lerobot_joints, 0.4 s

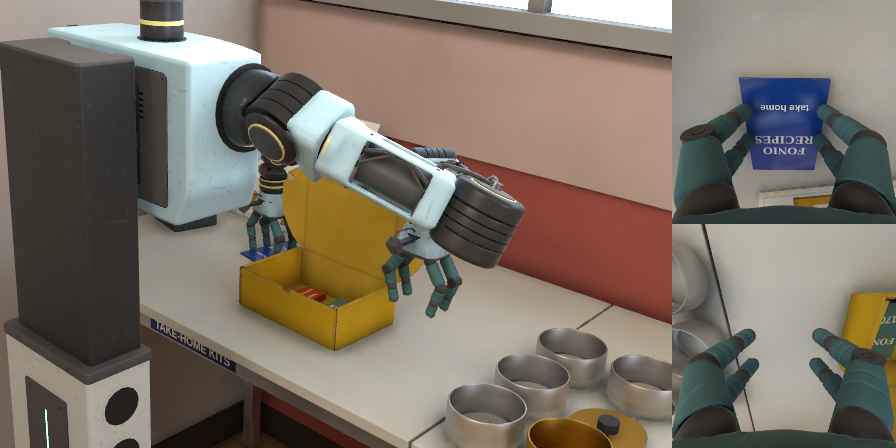R joints 30 70 -48 127 67 -88 -39, 358 -272 915, 0 0 -100, 1 100 0, 58, tips 19 -37 131, 19 37 131, -19 37 131, -19 -37 131. L joints 48 32 -62 66 58 -78 -71, 535 242 798, 0 0 -100, 16 99 0, 66, tips 19 42 131, 19 -41 132, -19 -41 131, -19 41 132. Torso joints 760. Base. Camera -744 -1010 1520, 72 60 -35, 66 -75 6
{"right_j1.pos": 29.8, "right_j2.pos": 70.4, "right_j3.pos": -48.1, "right_j4.pos": 127.2, "right_j5.pos": 66.5, "right_j6.pos": -87.5, "right_j7.pos": -39.0, "right_grip.pos": 52, "right_thumb_x.pos": 18.5, "right_thumb_y.pos": -36.9, "right_thumb_z.pos": 131.3, "right_index_x.pos": 18.6, "right_index_y.pos": 37.1, "right_index_z.pos": 131.1, "right_middle_x.pos": -18.6, "right_middle_y.pos": 37.2, "right_middle_z.pos": 130.9, "right_ring_x.pos": -18.6, "right_ring_y.pos": -37.1, "right_ring_z.pos": 131.0, "left_j1.pos": 48.4, "left_j2.pos": 32.3, "left_j3.pos": -62.4, "left_j4.pos": 65.6, "left_j5.pos": 57.7, "left_j6.pos": -78.2, "left_j7.pos": -71.0, "left_grip.pos": 59, "left_thumb_x.pos": 18.8, "left_thumb_y.pos": 41.6, "left_thumb_z.pos": 131.3, "left_index_x.pos": 18.6, "left_index_y.pos": -40.9, "left_index_z.pos": 131.6, "left_middle_x.pos": -18.6, "left_middle_y.pos": -41.0, "left_middle_z.pos": 131.4, "left_ring_x.pos": -18.6, "left_ring_y.pos": 41.4, "left_ring_z.pos": 131.5, "t1.pos": 759.8, "forward.pos": 0.0, "left.pos": 0.0, "turn_left.pos": 0.0}

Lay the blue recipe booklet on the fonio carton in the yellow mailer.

{"right_j1.pos": 29.8, "right_j2.pos": 70.5, "right_j3.pos": -48.1, "right_j4.pos": 127.3, "right_j5.pos": 66.5, "right_j6.pos": -87.5, "right_j7.pos": -38.9, "right_grip.pos": 52, "right_thumb_x.pos": 18.5, "right_thumb_y.pos": -37.2, "right_thumb_z.pos": 131.3, "right_index_x.pos": 18.6, "right_index_y.pos": 37.0, "right_index_z.pos": 130.9, "right_middle_x.pos": -18.6, "right_middle_y.pos": 37.8, "right_middle_z.pos": 131.2, "right_ring_x.pos": -18.6, "right_ring_y.pos": -37.2, "right_ring_z.pos": 130.9, "left_j1.pos": 49.1, "left_j2.pos": 33.8, "left_j3.pos": -61.8, "left_j4.pos": 69.0, "left_j5.pos": 58.2, "left_j6.pos": -80.7, "left_j7.pos": -69.8, "left_grip.pos": 46, "left_thumb_x.pos": 18.8, "left_thumb_y.pos": 35.8, "left_thumb_z.pos": 130.6, "left_index_x.pos": 18.6, "left_index_y.pos": -31.0, "left_index_z.pos": 130.7, "left_middle_x.pos": -18.6, "left_middle_y.pos": -30.3, "left_middle_z.pos": 130.4, "left_ring_x.pos": -18.6, "left_ring_y.pos": 30.9, "left_ring_z.pos": 130.6, "t1.pos": 759.8, "forward.pos": 0.1, "left.pos": 0.1, "turn_left.pos": 0.0}
